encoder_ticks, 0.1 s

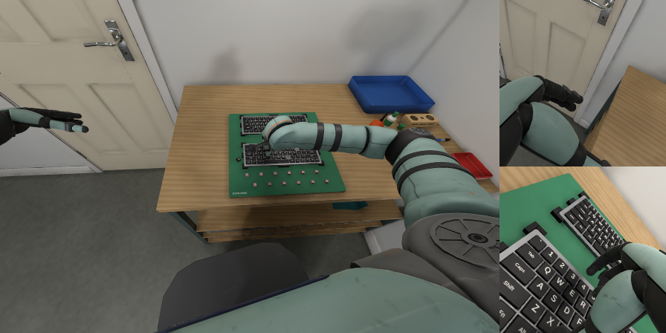R joints 54 56 -62 114 61 -94 110, 497 -194 851, -3 1 -100, 98 -19 -3, 45, tips 13 2 99, 12 82 99, 5 37 62. L joints 34 94 -15 131 91 -60 134, 465 241 1102, 27 -78 -57, -79 -52 33, 81, tips 13 10 103, 18 -89 104, 3 -89 105. Torso joints 247. Camera 128 -19 1359, 51 -16 -84, -26 -97 3
2667,2686,1347,3345,2737,974,3304,45,13,2,99,12,82,99,5,37,62,2435,3120,1880,3543,3089,1370,3578,81,13,10,103,18,-89,104,3,-89,105,247

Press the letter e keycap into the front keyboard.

2681,2698,1353,3372,2808,934,3319,47,13,-1,102,13,80,103,5,37,63,2435,3120,1879,3543,3089,1370,3578,81,13,10,103,18,-89,104,3,-89,105,247
